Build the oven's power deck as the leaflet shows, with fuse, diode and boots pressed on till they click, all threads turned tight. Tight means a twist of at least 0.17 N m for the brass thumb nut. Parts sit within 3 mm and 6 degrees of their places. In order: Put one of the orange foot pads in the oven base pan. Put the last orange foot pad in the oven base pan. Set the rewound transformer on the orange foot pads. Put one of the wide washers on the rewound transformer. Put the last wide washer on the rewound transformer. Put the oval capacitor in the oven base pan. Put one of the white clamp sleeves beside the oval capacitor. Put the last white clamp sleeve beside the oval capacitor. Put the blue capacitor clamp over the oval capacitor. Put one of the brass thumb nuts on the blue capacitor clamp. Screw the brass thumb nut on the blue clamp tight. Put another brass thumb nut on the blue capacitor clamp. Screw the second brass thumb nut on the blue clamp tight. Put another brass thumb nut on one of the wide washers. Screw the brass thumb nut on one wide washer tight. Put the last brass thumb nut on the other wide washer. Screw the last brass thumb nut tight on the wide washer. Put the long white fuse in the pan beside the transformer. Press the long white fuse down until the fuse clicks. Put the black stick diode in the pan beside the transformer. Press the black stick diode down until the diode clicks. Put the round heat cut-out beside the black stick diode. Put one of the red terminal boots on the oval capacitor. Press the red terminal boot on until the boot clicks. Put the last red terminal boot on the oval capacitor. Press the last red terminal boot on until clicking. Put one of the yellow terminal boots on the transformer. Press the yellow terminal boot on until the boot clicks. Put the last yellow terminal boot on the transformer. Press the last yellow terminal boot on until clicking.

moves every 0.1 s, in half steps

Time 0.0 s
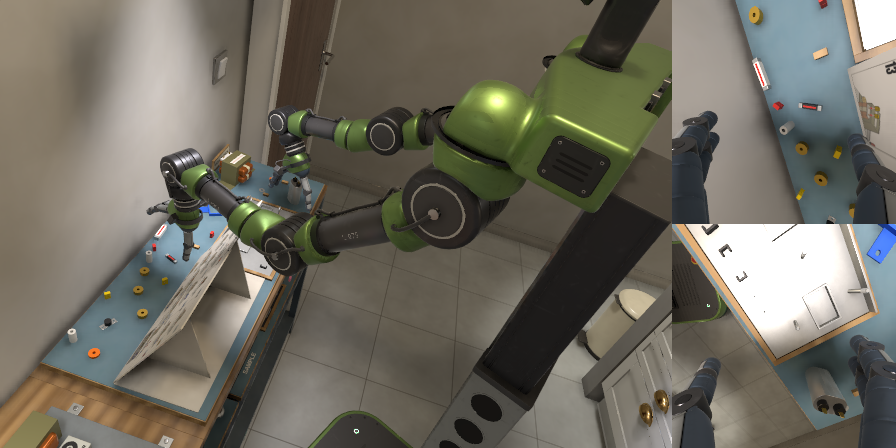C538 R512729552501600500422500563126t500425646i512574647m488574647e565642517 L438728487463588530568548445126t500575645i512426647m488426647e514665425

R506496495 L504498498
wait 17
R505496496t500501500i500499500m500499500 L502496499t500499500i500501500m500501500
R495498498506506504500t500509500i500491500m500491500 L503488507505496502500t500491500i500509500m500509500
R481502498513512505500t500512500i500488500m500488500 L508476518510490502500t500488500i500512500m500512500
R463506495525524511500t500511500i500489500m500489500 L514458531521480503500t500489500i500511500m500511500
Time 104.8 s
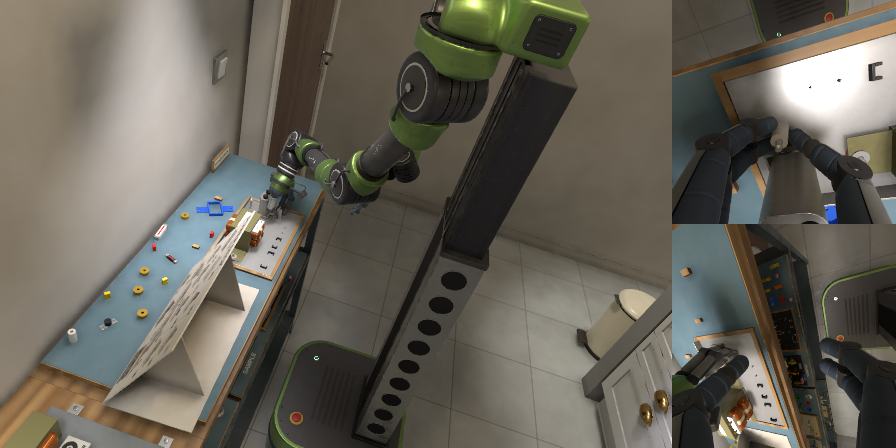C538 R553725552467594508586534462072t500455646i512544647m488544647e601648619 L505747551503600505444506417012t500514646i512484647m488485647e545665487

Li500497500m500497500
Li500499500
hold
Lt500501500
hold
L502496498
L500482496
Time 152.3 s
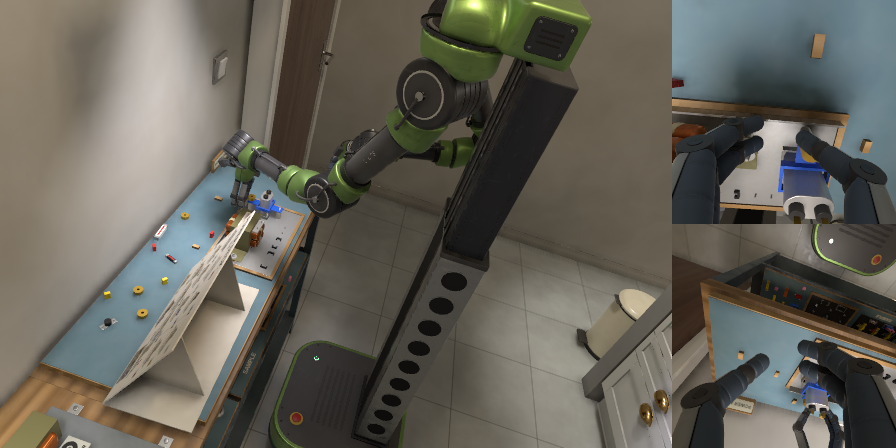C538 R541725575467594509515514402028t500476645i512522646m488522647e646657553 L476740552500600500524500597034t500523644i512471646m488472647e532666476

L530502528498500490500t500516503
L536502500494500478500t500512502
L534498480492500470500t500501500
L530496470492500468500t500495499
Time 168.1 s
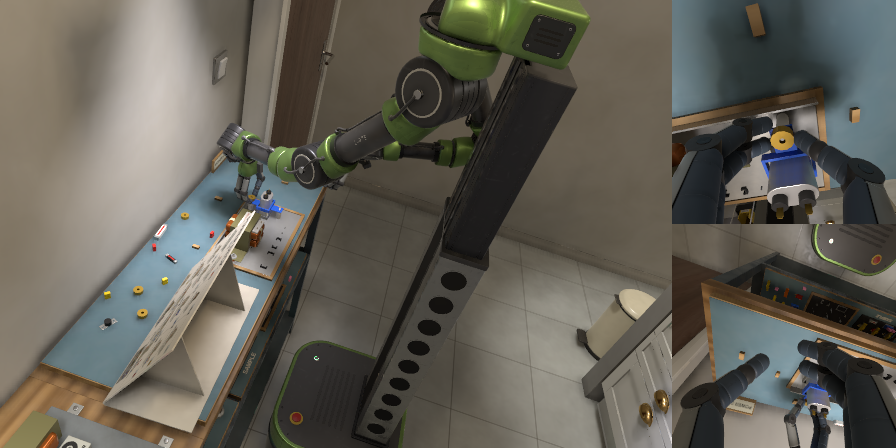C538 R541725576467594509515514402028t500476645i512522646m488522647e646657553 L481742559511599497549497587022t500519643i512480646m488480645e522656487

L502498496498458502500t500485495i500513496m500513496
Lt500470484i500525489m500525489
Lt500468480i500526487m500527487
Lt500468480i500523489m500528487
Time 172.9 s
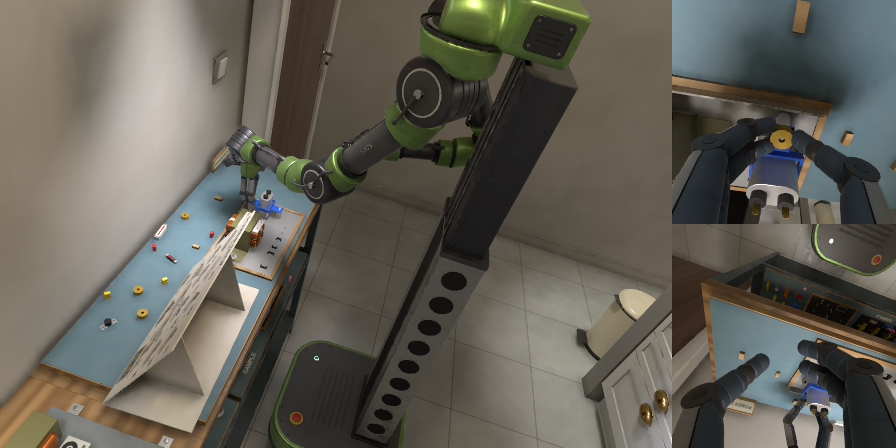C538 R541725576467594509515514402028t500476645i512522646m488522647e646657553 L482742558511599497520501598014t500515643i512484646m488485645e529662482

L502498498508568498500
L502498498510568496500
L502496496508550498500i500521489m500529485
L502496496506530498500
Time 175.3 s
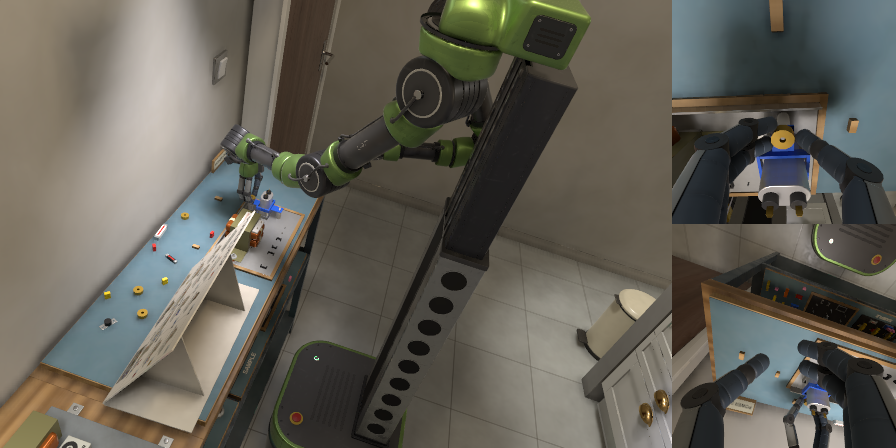C538 R541725576467594509515514402028t500476645i512522646m488522647e646657553 L482742558511599497536499593021t500522646i512485647m488483647e526659484

Li500505500m500505500
Lt500499500i500501500m500501500
Lt500484494i500511495m500512495
Lt500470485i500522489m500523489
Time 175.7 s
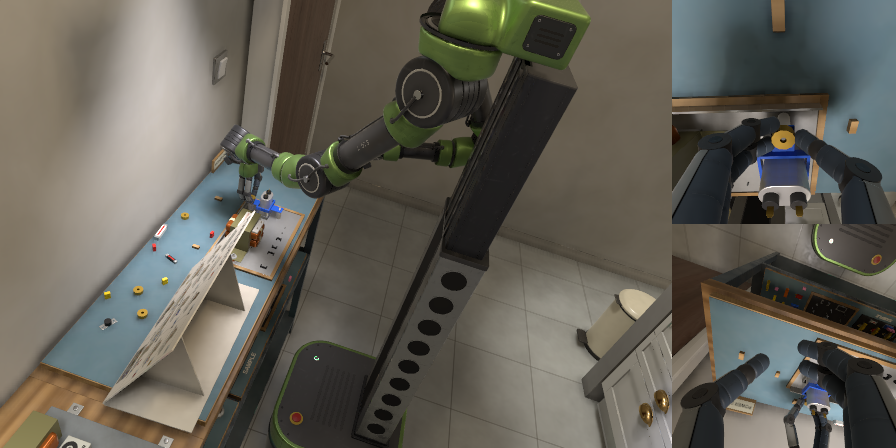C538 R541725576467594509515514402028t500476645i512522646m488522647e646657553 L481742558512599497536499593014t500518644i512488646m488485646e526660484

Lt500464477i500530483m500531483
Lt500466479i500527485
Lm500532483
Li500525486m500533482
L502496498502504500500
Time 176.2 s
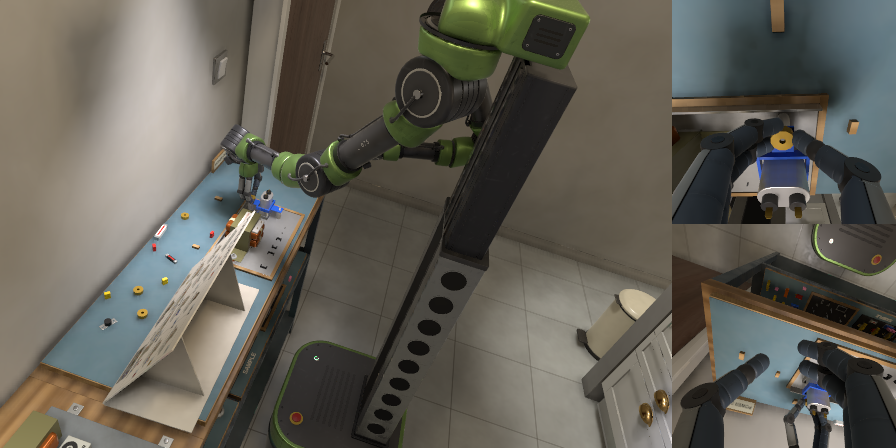C538 R541725576467594509515514402028t500476645i512522646m488522647e646657553 L481742559511599496536499593011t500516643i512491645m488484647e526659485

L504496498504528500500
L504496498508554498500
L504496498510568498500
L504496498510568496500
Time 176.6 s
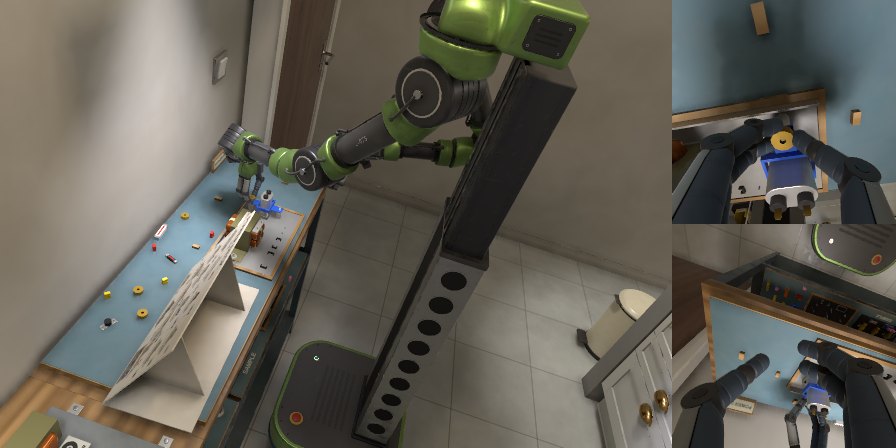C538 R541725576467594509515514402028t500476645i512522646m488522647e646657553 L481742559511599496554497584011t500516643i512491645m488485646e522656488

L506496498508550498500
Li500516492m500535481
Li500511494m500536479
Lt500471482i500507496m500537479
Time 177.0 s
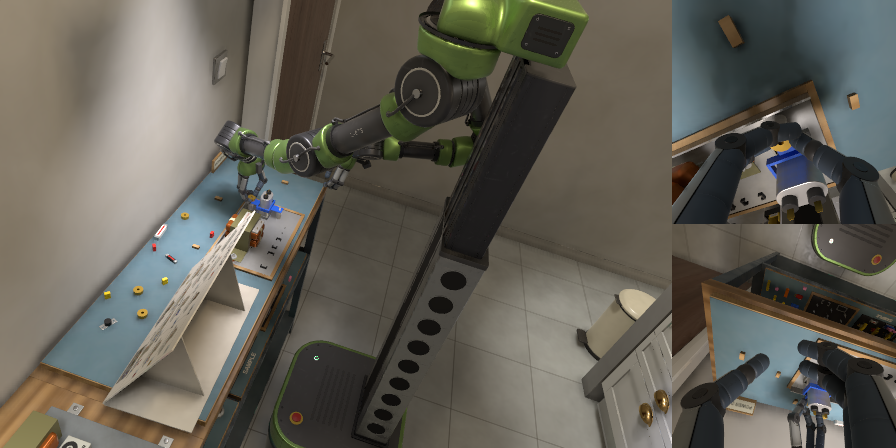C538 R541725576467594509515514402028t500476645i512522646m488522647e646657553 L482742559511599496569495572002t500513642i512507637m488482647e519652491

hold
hold
L502498494t500478488i500505497m500530486
L500498496500500500500t500492497i500501499m500511497
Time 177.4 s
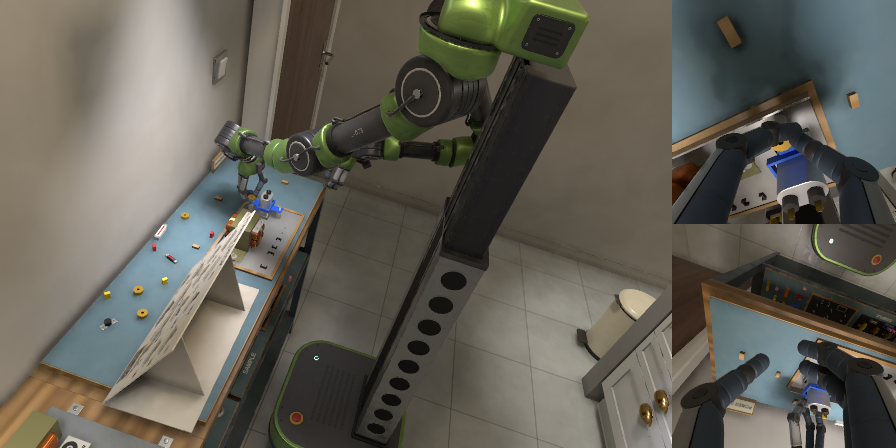C538 R541725576467594509515514402028t500476645i512522646m488522647e646657553 L482742559511599496570495571002t500514643i512508637m488481648e519652492

Lt500501500i500499500m500499500
Lt500502500i500497500m500498500
Lt500503500i500496501m500496500
Lt500503500i500495501m500496500
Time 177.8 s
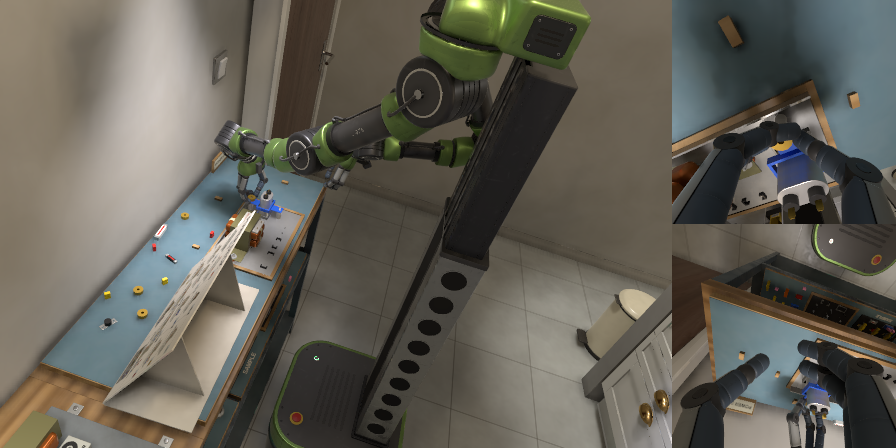C538 R541725576467594509515514402028t500476645i512522646m488522647e646657553 L482741559511599496570495571008t500517643i512506637m488479648e518651492

Lt500515501i500471507m500489499
Lt500522502i500459509m500486499
Lt500517502i500453509m500489499
Lt500507501i500456503
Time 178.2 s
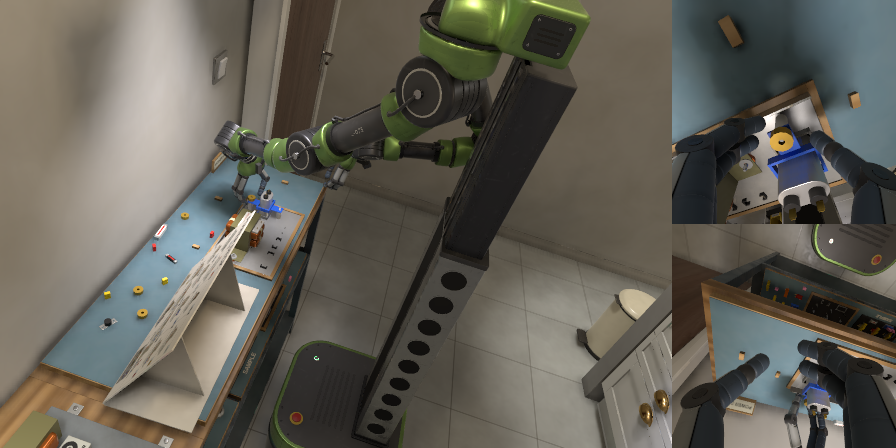C538 R541725576467594509515514402028t500476645i512522646m488522647e646657553 L482742559511599496570495571053t500536645i512467646m488466647e518651492

Li500487501
Lt500496500i500505501m500505500
L504494496t500495500i500513501
L504490494502502498500t500495500i500512501
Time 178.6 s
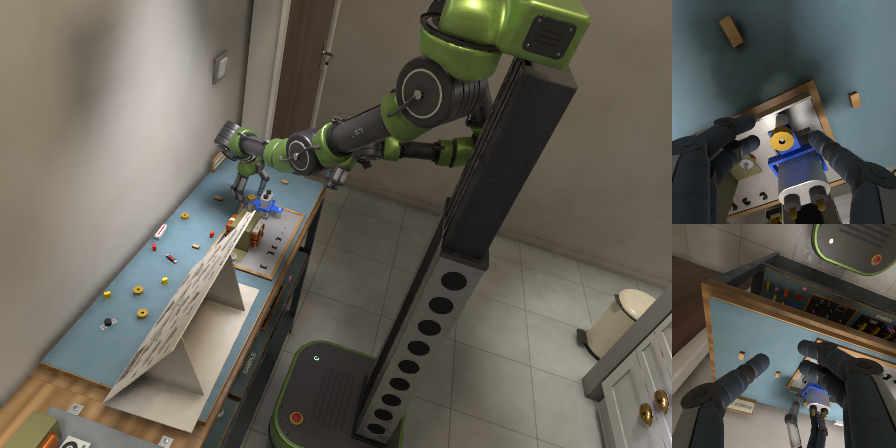C538 R541725576467594509515514402028t500476645i512522646m488522647e646657553 L482741559511599496570495571049t500533645i512465647m488469647e518651492

L504494494t500495500i500505500m500504500
L502500494500496500500t500495500i500508500m500506500
L502504496498472500500t500495500i500505500
L500504498494444502500t500495500i500505500m500506500
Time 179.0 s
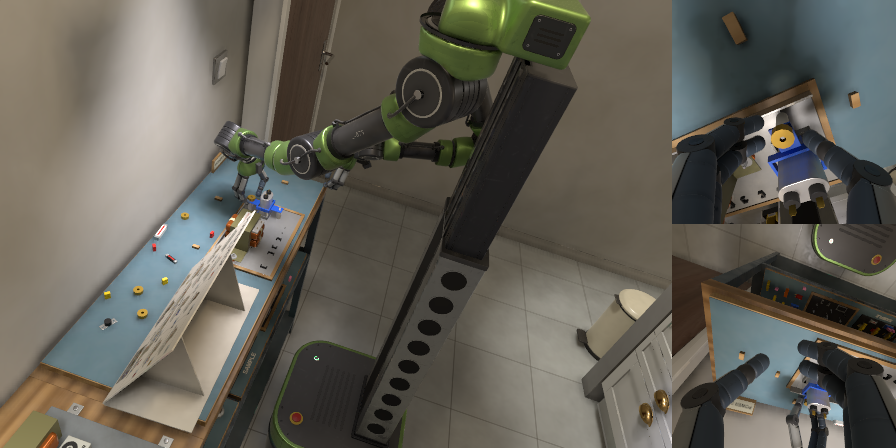C538 R541725576467594509515514402028t500476645i512522646m488522647e646657553 L482741559511599497566495575037t500527645i512472647m488474647e519652491

L500502498492430502500t500496500i500505500
L500498498494430502500t500496499i500504499m500504499
L502496496496450502500t500483494i500514496m500514496
Lt500496500i500505500m500505500
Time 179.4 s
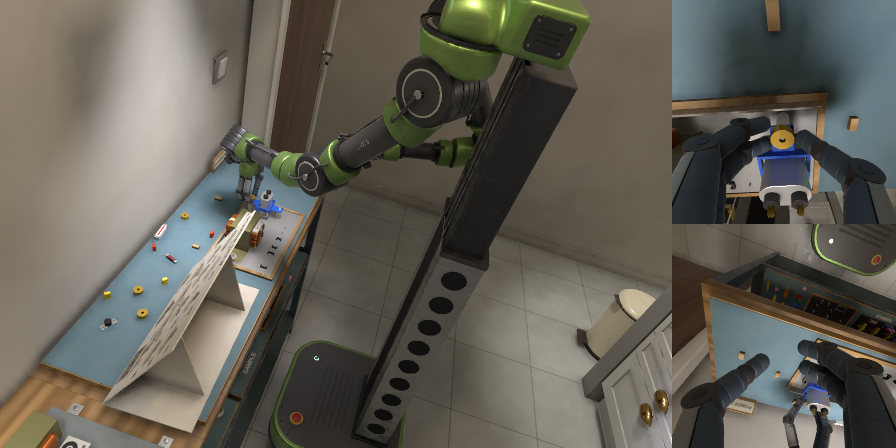C538 R541725576467594509515514402028t500476645i512522646m488522647e646657553 L482741558512599497537498593019t500518643i512481645m488483645e525659485

L502498498t500498502i500503501m500503501
Lt500506502i500501502m500496501
Li500503501
Li500505500
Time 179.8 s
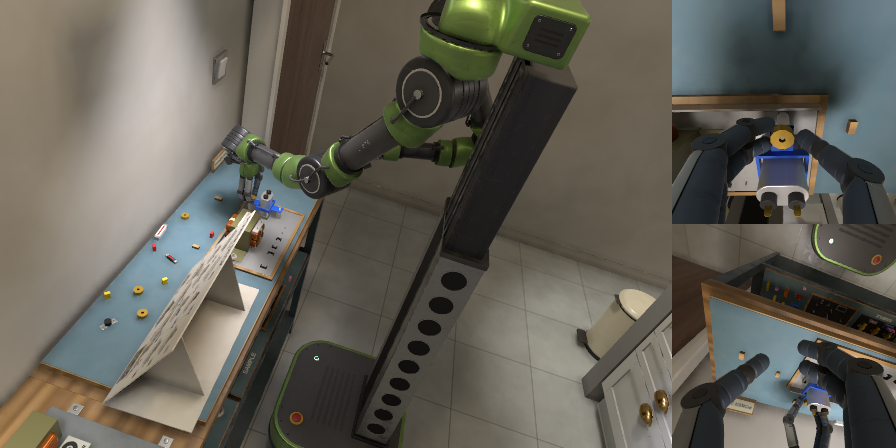C538 R541725576467594509515514402028t500476645i512522646m488522647e646657553 L482742558511599497534499594024t500522645i512483647m488480646e526660484

Li500505500m500499500
Li500506500
Lt500492498i500506498m500506499
Lt500477491i500518492m500518494
Lt500465481i500527485m500528488
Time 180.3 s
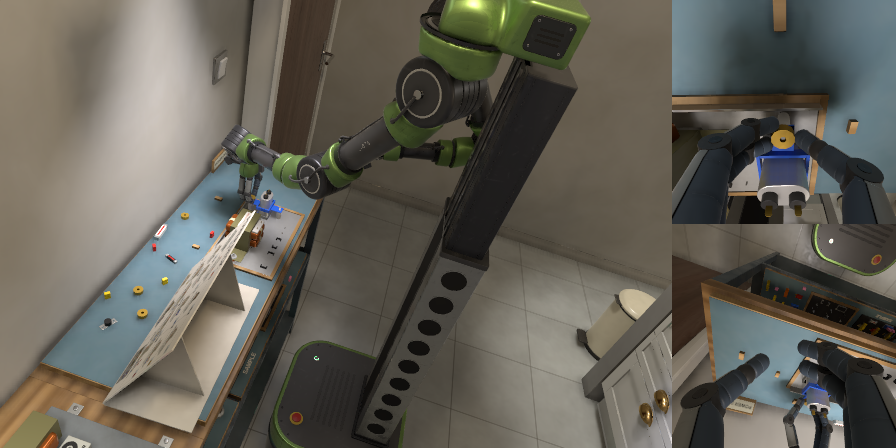C538 R541725576467594509515514402028t500476645i512522646m488522647e646657553 L482742558511599497535499594015t500517644i512487646m488484646e526660484

Lt500467479i500529483m500526486
Lt500470483i500526487m500526488
Lt500468480i500527485m500529485
Lt500472485i500524488m500525488
L502496496502504500500t500474486i500522489m500523489
